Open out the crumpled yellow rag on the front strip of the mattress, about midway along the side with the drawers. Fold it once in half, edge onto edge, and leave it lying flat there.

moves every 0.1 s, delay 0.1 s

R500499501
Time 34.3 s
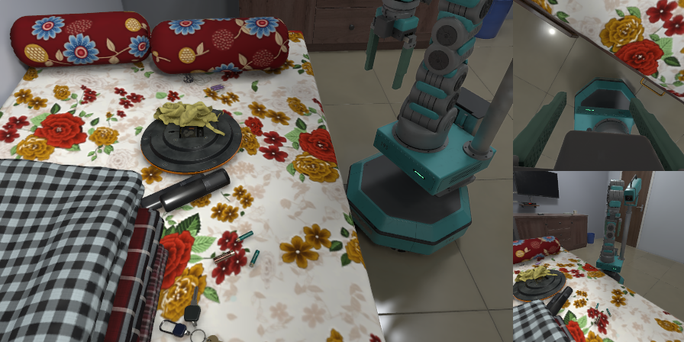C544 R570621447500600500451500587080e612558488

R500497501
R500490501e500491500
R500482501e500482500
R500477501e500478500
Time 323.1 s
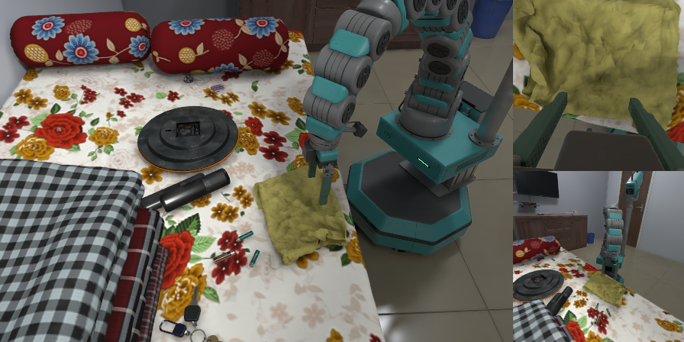C544 R535675412500600500477500597078e571580455

R500499501500484500500
R500499500500484500500
R500499500500484500500
R501499501500483500500
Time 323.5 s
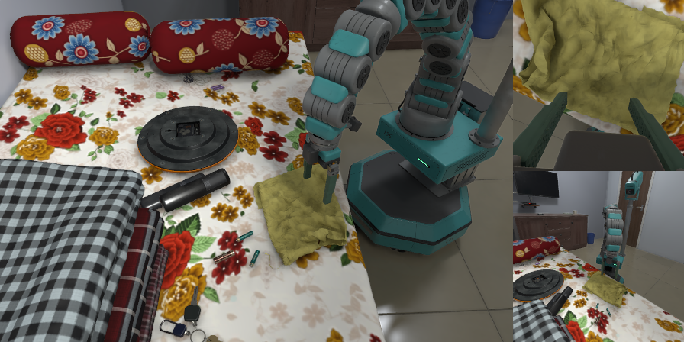C544 R535675412500600500454500589078e570581455

R501499502500483500500
R500499501500484500500
R500499500500484500500
R501499501500484500500
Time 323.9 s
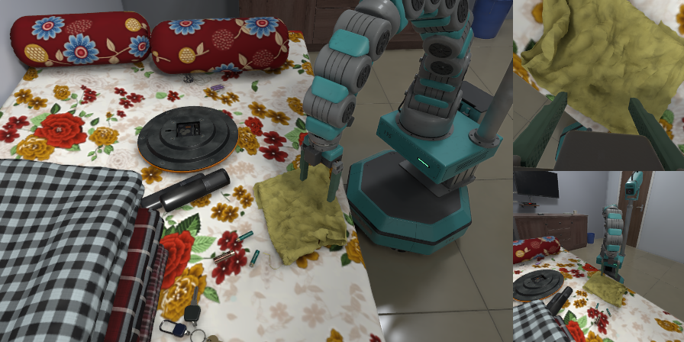C544 R535675412500600500433500574078e570581456

R500499502500484500500
R500499501500484500500
R500500500500484500500
R501500501500483500500
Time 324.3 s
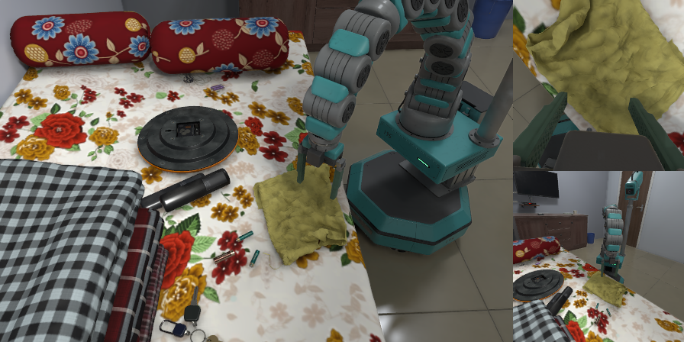C544 R535675412500600500417500555078e570581456

R501499501500483500500
R500499501500484500500
R500499501500484500500
R500499501500484500500
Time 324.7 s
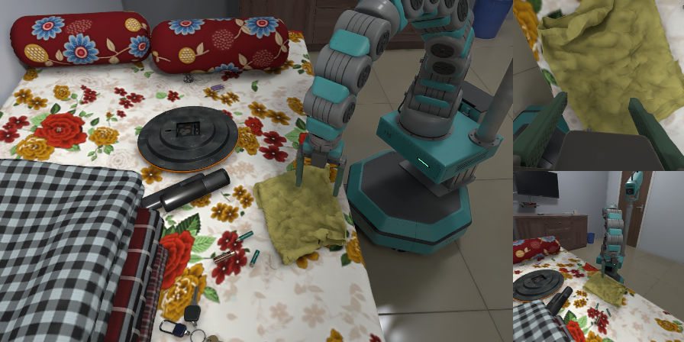C544 R535675412500600500406500533078e570582456

R500499501499484500500
R500499501499484500500
R501499501500484500500
R501499500500483500500
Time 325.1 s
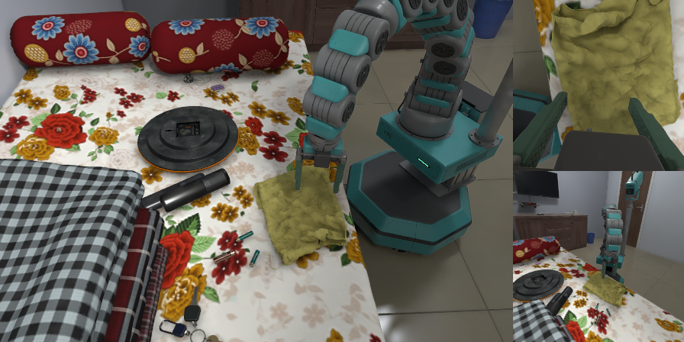C544 R535675412500600500400500509078e569582457

R500499500500483500500
R500499501500484500500
R500499501500484500500
R500499501500484500500
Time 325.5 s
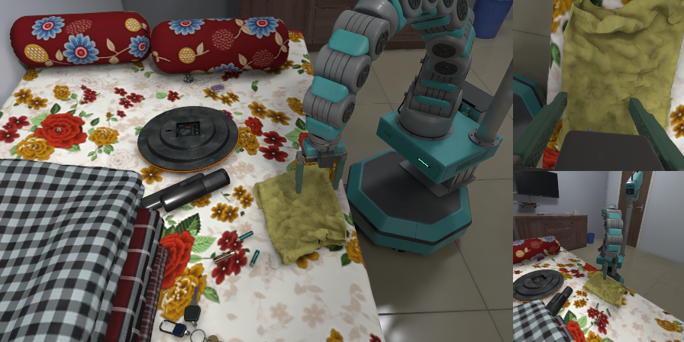C544 R535675412500600500401500483078e569582457

R500499501500484500500
R501499501500484500500
R501499500500483500500
R500499500500483500500
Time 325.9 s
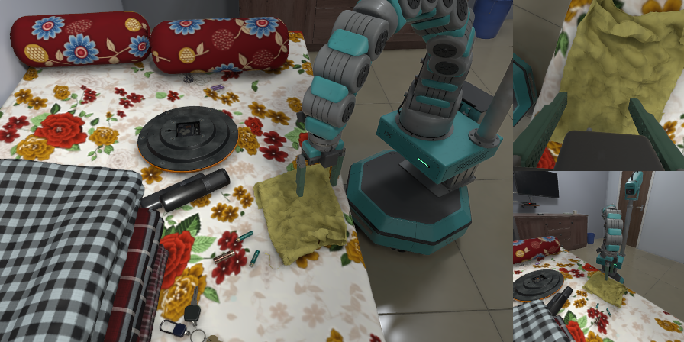C544 R535675412500600500409500460078e569582457

R500499501500484500500
R500499501499484500500
R500499501499484500500
R500499501500484500500
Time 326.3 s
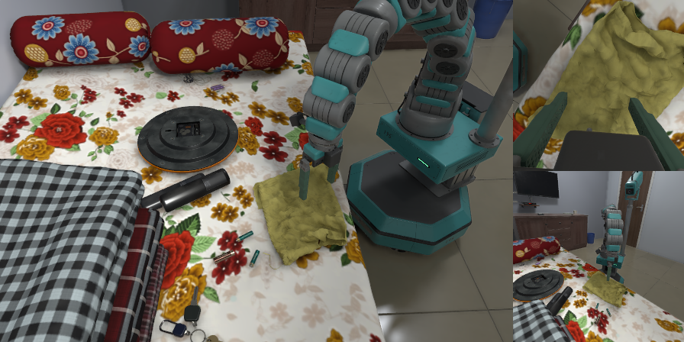C544 R535675412500600500422500438078e569583458

R500499501500484500500
R500499500500484500500
R500499500500484500500
R500499501500483501500
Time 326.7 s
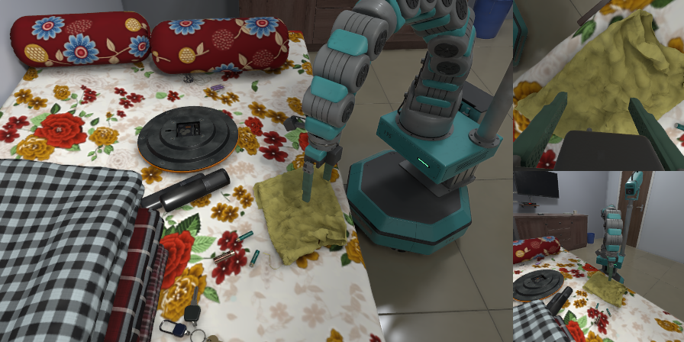C544 R535675412500600500439500420078e569583458

R500499501500483501500
R500499501500484500500
R500499501500484500500
R500499501499484500500
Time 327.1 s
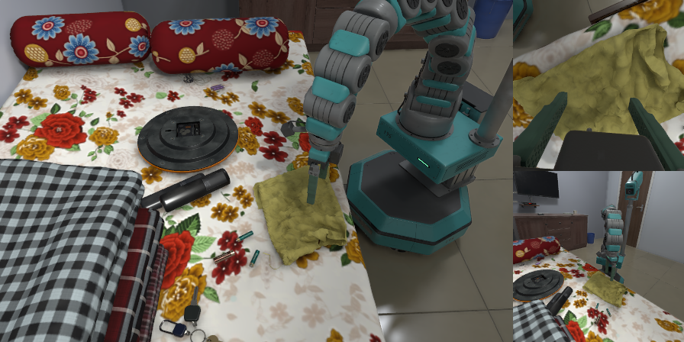C544 R535675412500600501462500408078e569583458

R501499500499484500500
R501499501500484500500
R500499501500484500500
R500499501500484500500e498505502
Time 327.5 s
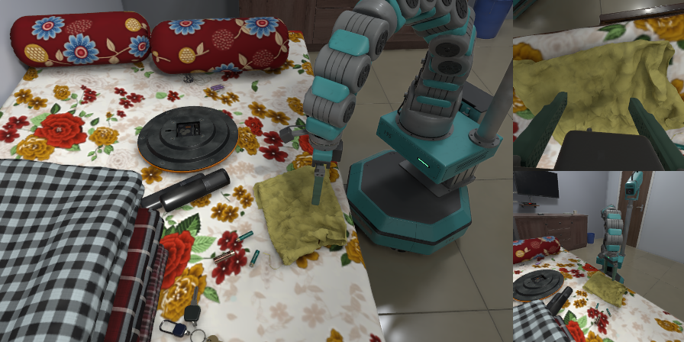C544 R535675412500600500485500401078e569583458

R500499501500484500500
R500498500500485500500
R500498501500490500500
hold
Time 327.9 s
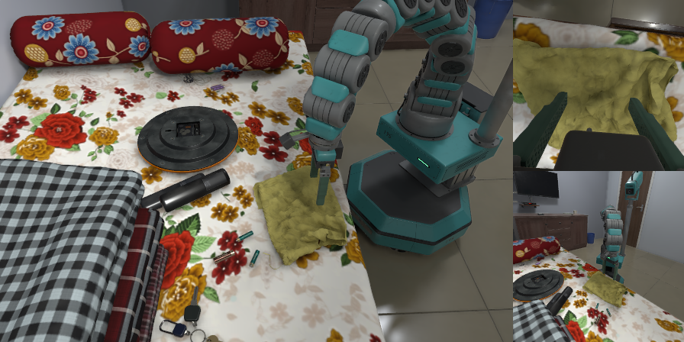C544 R535676412500600500510500400078e568585459

hold
hold
R500504501
R500510501
R500517500
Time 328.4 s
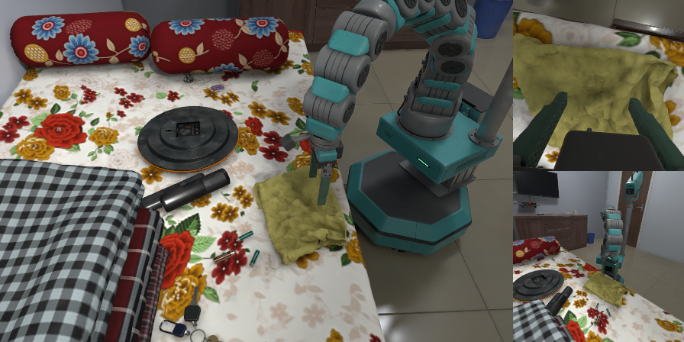C544 R535676412500600500513500401078e568585459

R500522500
R500524501
R501524502
R501519501
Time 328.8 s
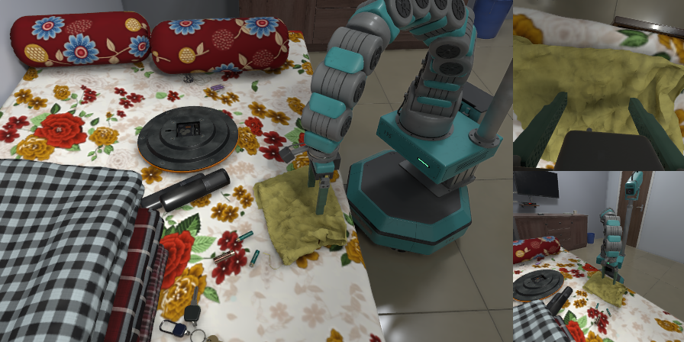C544 R535685412500600500513500401078e566589458

R500512501
R500505501
hold
hold
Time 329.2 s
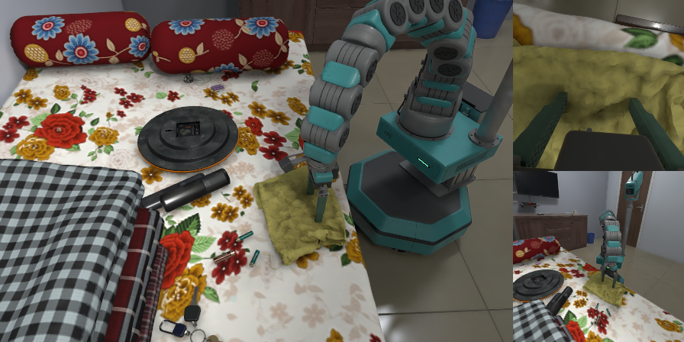C544 R535692412500600500513500401078e564592457

R500500501
R500502501
R501503501
R501504501
R500504502500501500500
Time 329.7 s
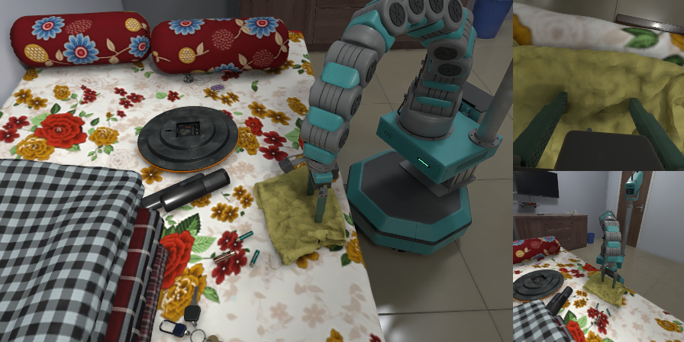C544 R535692412500600500513500401078e564593457

R501504505500503500500
R501504511500505500500
R501504519500508500500
R501504526500511500500
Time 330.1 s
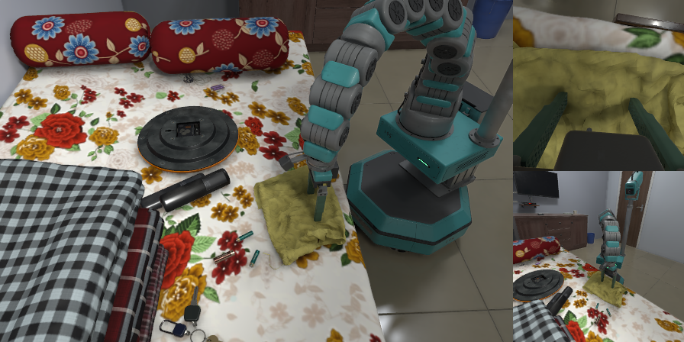C544 R535692414500600500509500400078e564592459

R500504530500513500500
R501504529500514499500
R501503522500514499500
R500503514500515500500
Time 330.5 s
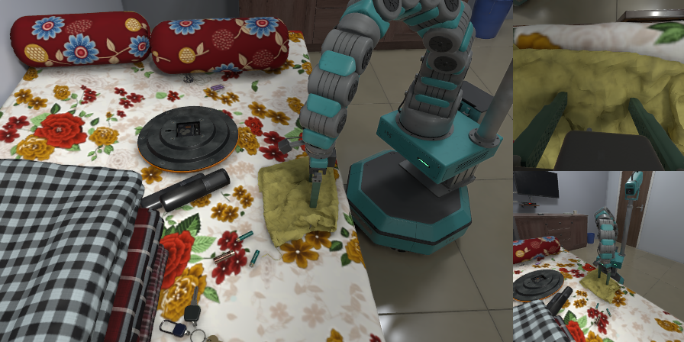C544 R535692425500600500490500400078e563590469

R500504508500517500500
R501504505500518499500
R501504503500518499500
R500504503500518500500
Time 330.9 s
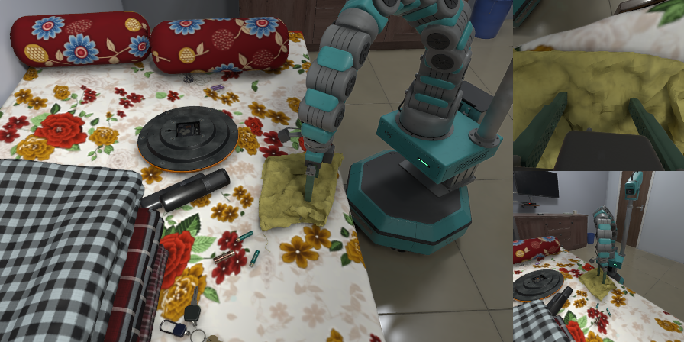C544 R535692429500600500466500406078e563588472

R500504503500519500500
R500504503500519500500
R500504502500518500500
R500504502500518500500
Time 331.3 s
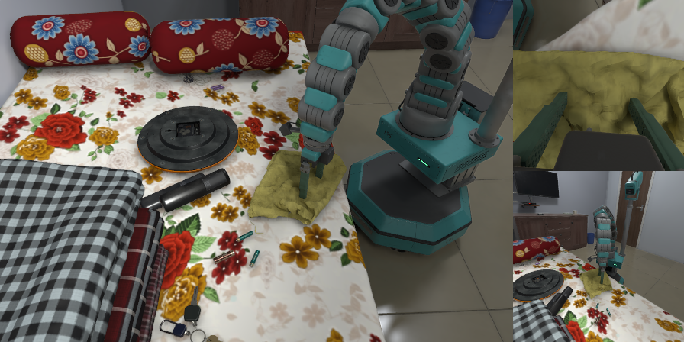C544 R535692430500600500442500418078e563587472

R500504502500519500500
R500504501500519500500
R499504501500518500500
R499503501500518500500
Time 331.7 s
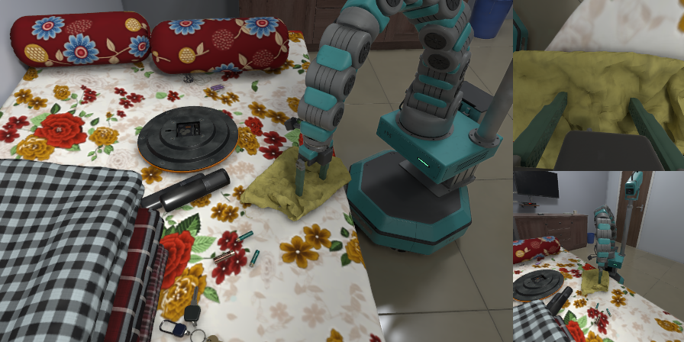C544 R534692430500600500422500437078e564586470

R500504501500519500500
R500504500500519500500
R500503500500518500500
R499503500500518500500
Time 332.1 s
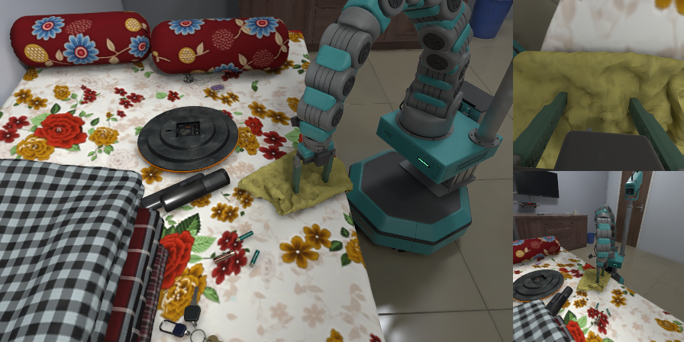C544 R534692430500600500408500460078e565586469

R499503500499519500500
R499503499500519500500
R500503499500519500500
R500503499500518500500
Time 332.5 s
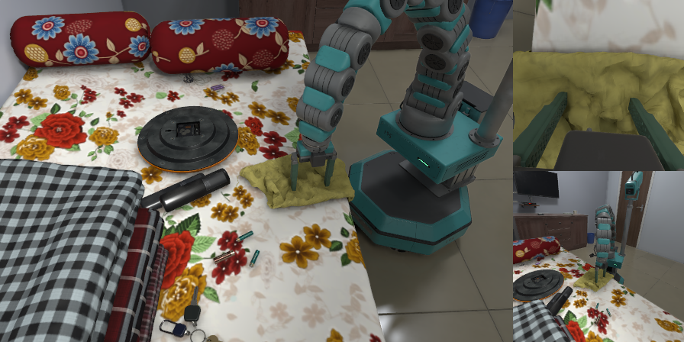C544 R534692430500600500401500486078e565585467

R499503499500518500500
R499503499500519500500
R499503499499518500500
R500503499499515500500
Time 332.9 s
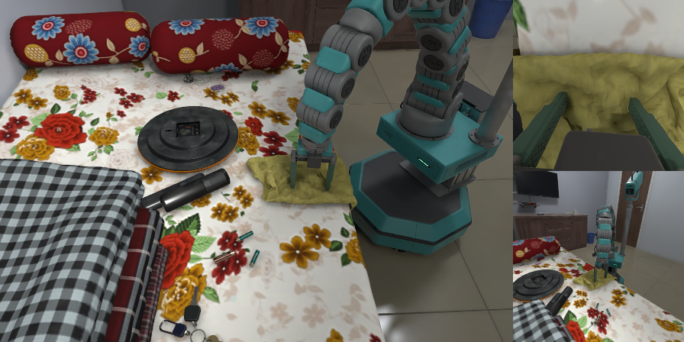C544 R534692429500600500401500513078e566585465

R500503499500511500500
R500503499500508500500
hold
hold
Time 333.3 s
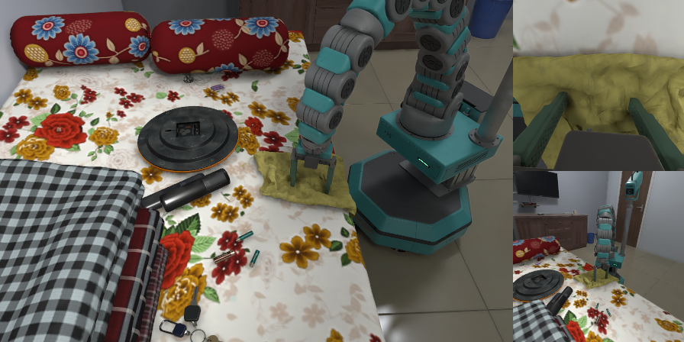C544 R534692429500600500405500530078e567584464

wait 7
R500503501500501500500
R500504500500503500500
R502504500500507500500
R504504500500511500500
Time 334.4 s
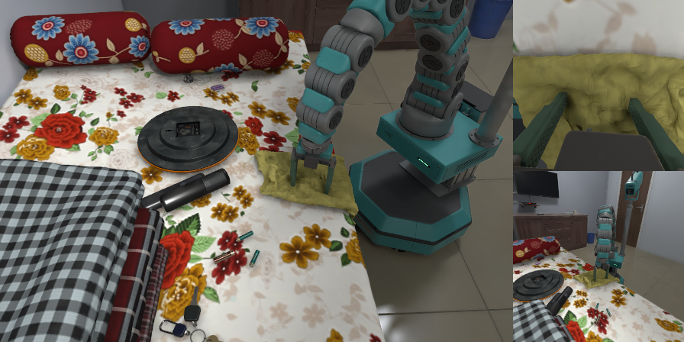C544 R534692429500600500405500532078e567584464

R505503499500514500500
R505503499500516500500
R506503499500517500500
R506503498499518500500
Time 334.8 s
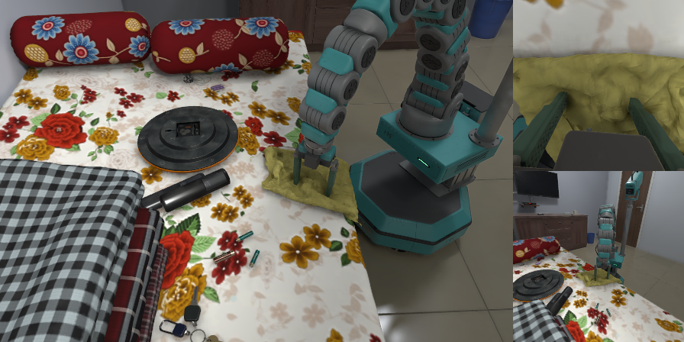C544 R535692428500600500413500550078e569584462

R506503499500518500500
R506503500500518500500
R507503499500518499500
R507503499500517500500
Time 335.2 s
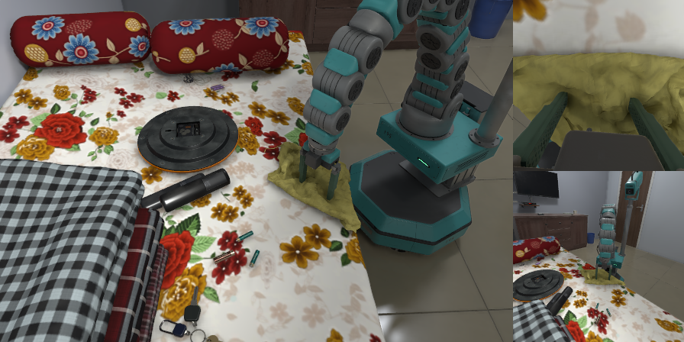C544 R538692427500600500429500571078e571583461

R507503500500517500500
R507504501500518499500
R508503501500518499500
R509504500500517500500
